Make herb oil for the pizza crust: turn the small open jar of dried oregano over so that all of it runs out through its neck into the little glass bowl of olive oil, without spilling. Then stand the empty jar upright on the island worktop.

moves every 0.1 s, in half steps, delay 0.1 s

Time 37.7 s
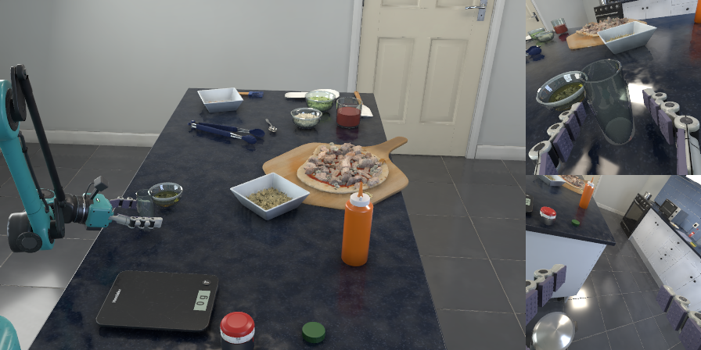C527 R486626318558537572581471450116e390531298 L428682546583534545548500412080e384583465

L453470473500500500511
L444454469
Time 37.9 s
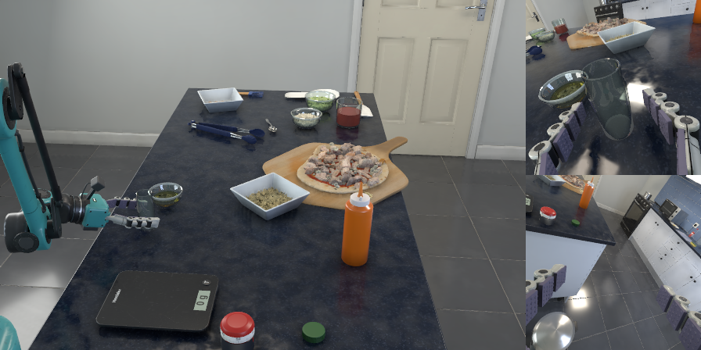C527 R486626318558537572581471450116e390531298 L425681545582534545548500412080e382581464

L440440466500500500535
L444426469
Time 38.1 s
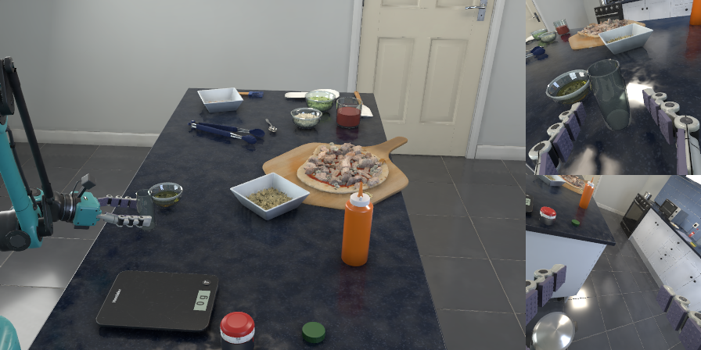C527 R486626318558537572581471450116e390531298 L420677542582534545548500412087e379577461

L451418471
L463420477
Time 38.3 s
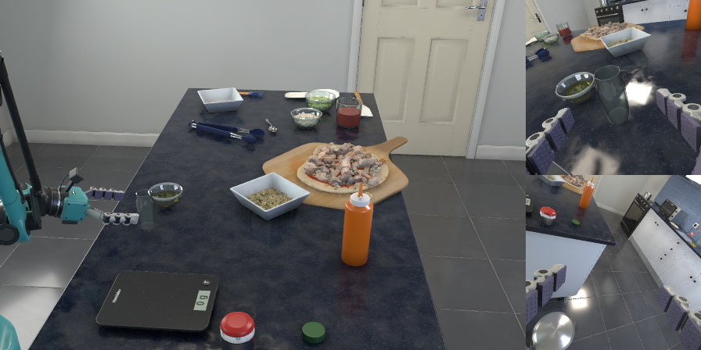C527 R486626318558537572581471450116e390531298 L415671539582534545548500412115e378571456

L472426481
L481442488
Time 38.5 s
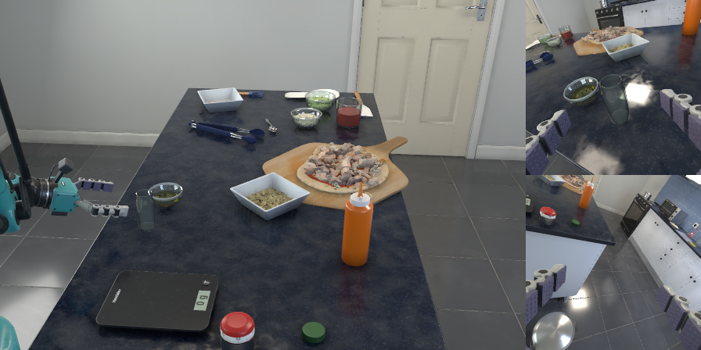C527 R486626318558537572581471450116e390531298 L412664537582534545548500412115e377565452

L488458492
L493476495
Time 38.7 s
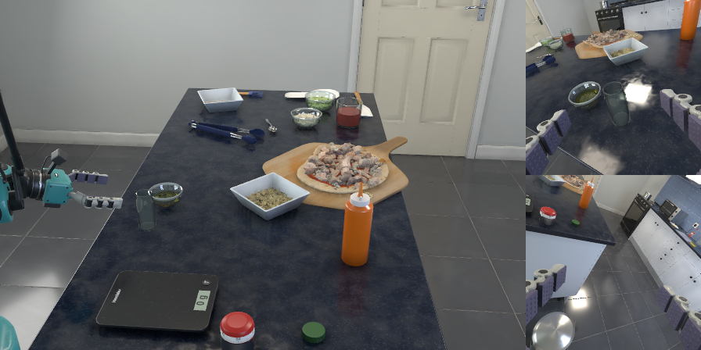C527 R486626318558537572581471450116e390531298 L411659536582535545548500412115e377562450

hold
hold
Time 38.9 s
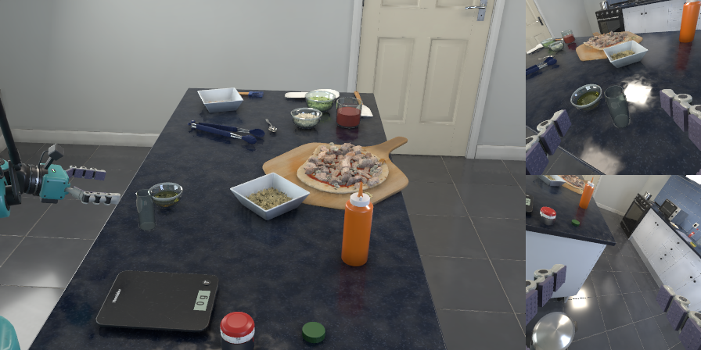C527 R486626318558537572581471450116e390531298 L410657536582534545548500412115e377562449

hold
hold
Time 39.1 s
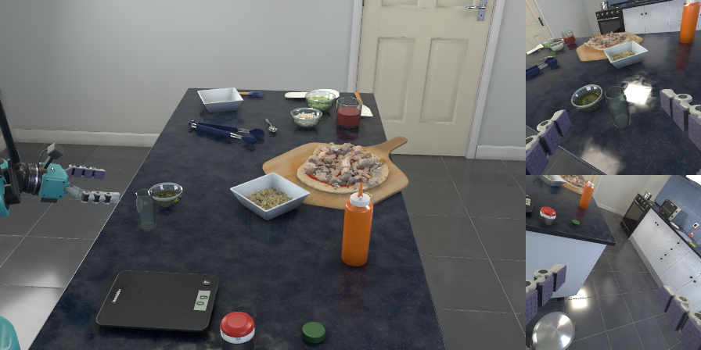C527 R486626318558537572581471450116e390531298 L410657536582534545548500412115e377562449

hold
hold
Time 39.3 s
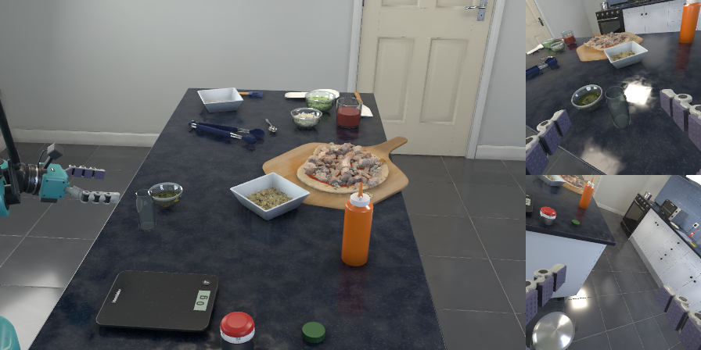C527 R486626318558537572581471450116e390531298 L410657536582534545548500412115e377562449

L500498498
hold
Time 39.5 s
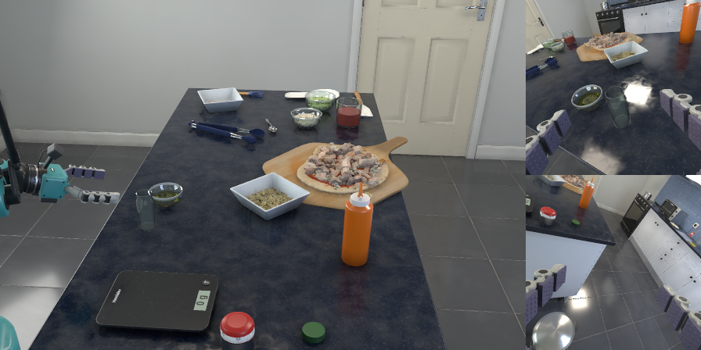C527 R486626318558537572581471450116e390531298 L410657536582534545548500412115e377562449

hold
hold
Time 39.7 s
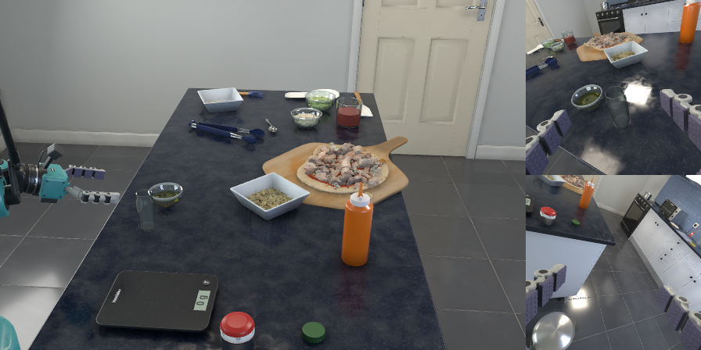C527 R486626318558537572581471450116e390531298 L410658536582534545548500412115e377562449

hold
hold
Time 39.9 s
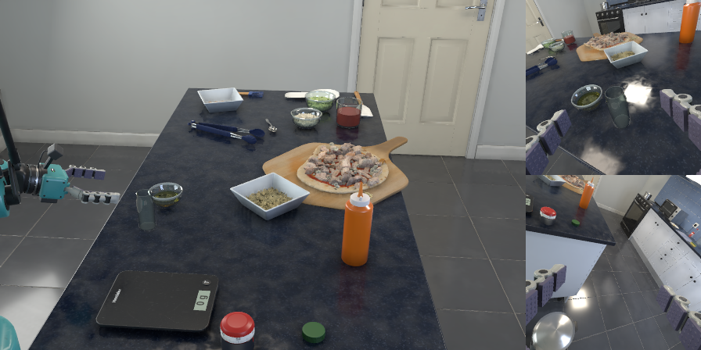C527 R486626318558537572581471450116e390531298 L410658536582534545548500412115e377562449

L500496498
hold
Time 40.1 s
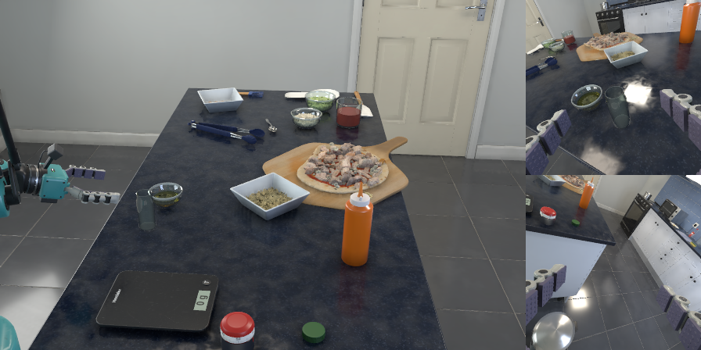C527 R486626318558537572581471450116e390531298 L410658536582534545548500412115e377562449

hold
hold
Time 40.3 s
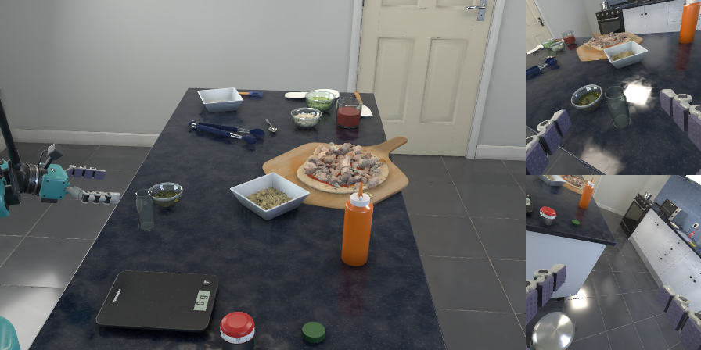C527 R486626318558537572581471450116e390531298 L410658536582534545548500412115e377562449

hold
hold
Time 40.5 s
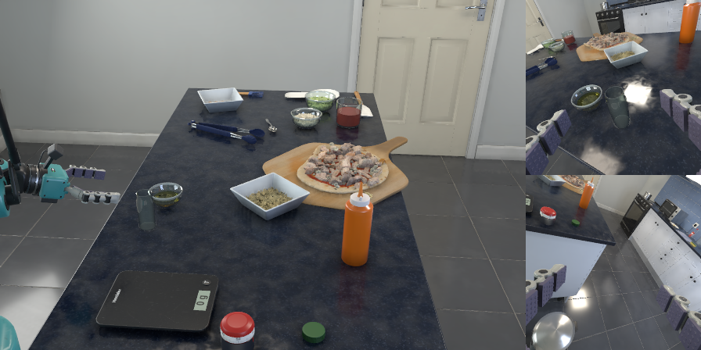C527 R486626318558537572581471450116e390531298 L410657536582534545548500412115e377562449

hold
hold
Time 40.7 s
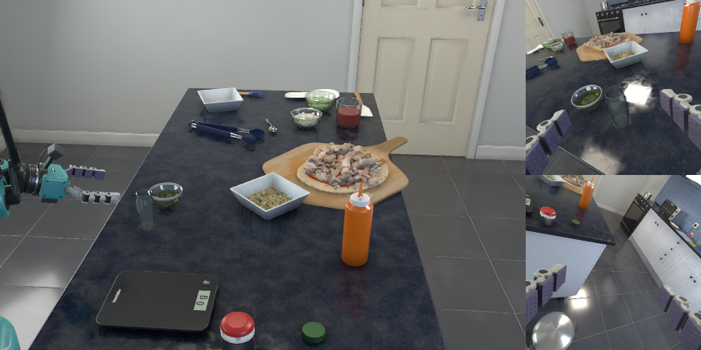C527 R486626318558537572581471450116e390531298 L410657536582534545548500412115e377562449

hold
hold
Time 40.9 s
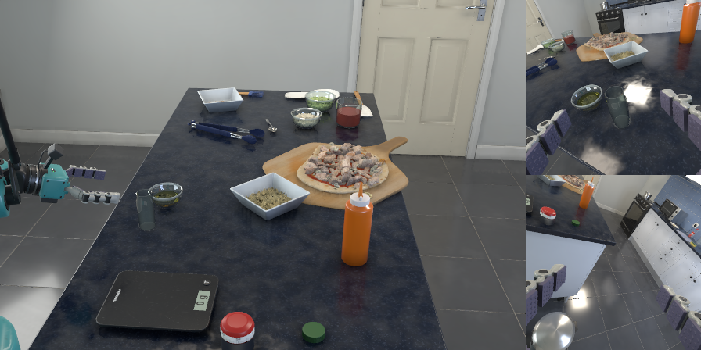C527 R486626318558537572581471450116e390531298 L410657536582534545548500412115e377562449

hold
hold
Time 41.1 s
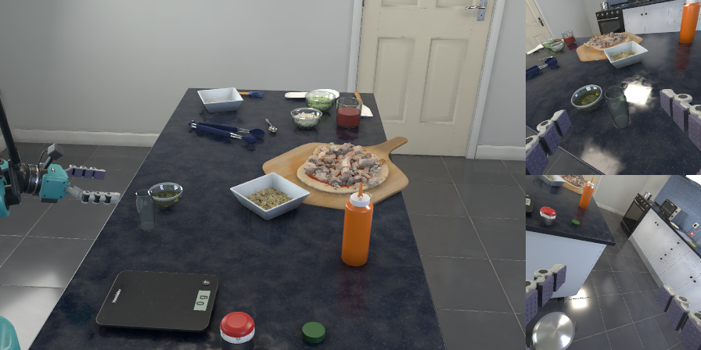C527 R486626318558537572581471450116e390531298 L410657536582534545548500412115e377562449

done
